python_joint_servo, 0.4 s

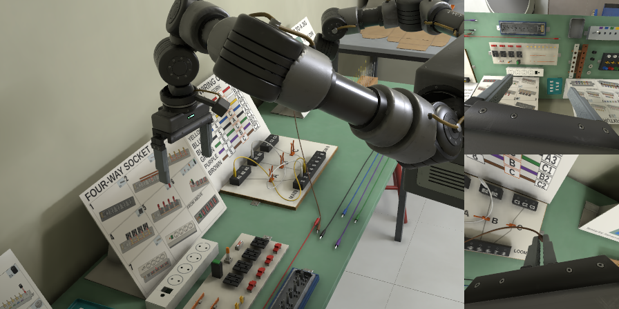R joints 91 36 -104 68 -60 -9 -101, 709 -366 191, 38 -5 -92, 62 -72 30, 8. L joints 150 51 -142 103 -83 32 127, 449 470 429, 0 0 -100, 0 100 0, 110. Torso joints 799. Base. Camera -252 1170 998, 56 -67 -49, -78 -62 -5
right.servo_j([1.591, 0.622, -1.823, 1.189, -1.047, -0.151, -1.755])
right.gripper.move(0.008)
left.servo_j([2.622, 0.898, -2.483, 1.800, -1.451, 0.561, 2.220])
left.gripper.move(0.110)
torso.move(0.799)
base.move(0.000, 0.000, 0.000)

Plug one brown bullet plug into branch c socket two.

right.servo_j([1.489, 0.622, -1.721, 1.150, -0.852, -0.195, -1.608])
right.gripper.move(0.000)
